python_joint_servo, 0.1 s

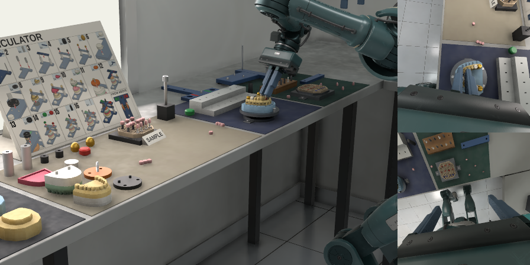R joints 143 39 -103 109 -44 97 -111, 325 -136 291, 0 0 -100, 0 -100 0, 110. L joints 119 38 -121 123 -90 100 157, 385 258 82, 10 56 -82, 98 -18 0, 7. Torso joints 272. Base. Camera -544 1789 553, 57 -76 -31, -80 -61 0
right.servo_j([2.497, 0.672, -1.790, 1.906, -0.777, 1.700, -1.934])
right.gripper.move(0.110)
left.servo_j([2.085, 0.670, -2.120, 2.146, -1.575, 1.744, 2.736])
left.gripper.move(0.007)
torso.move(0.272)
base.move(0.000, 0.000, 0.000)

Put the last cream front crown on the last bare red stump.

left.servo_j([2.078, 0.669, -2.124, 2.146, -1.582, 1.740, 2.739])
